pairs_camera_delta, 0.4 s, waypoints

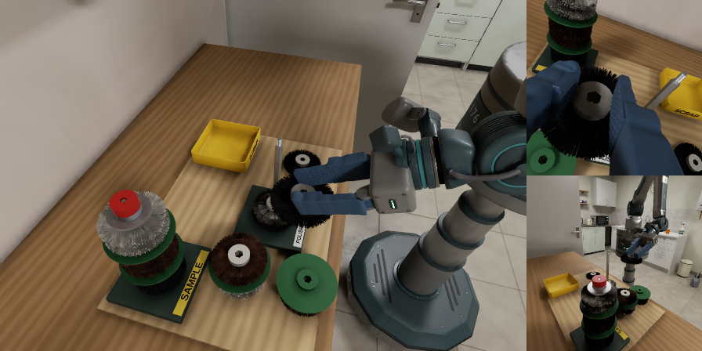R 62 7 459, -85 13 50, 26 -73 63, 33. Camera 1443, 1 -67 -74

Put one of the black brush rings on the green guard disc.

position x=+14 y=+88 z=+37 rotation rx=-0.4 ry=-0.4 rz=+0.0 grip=-7
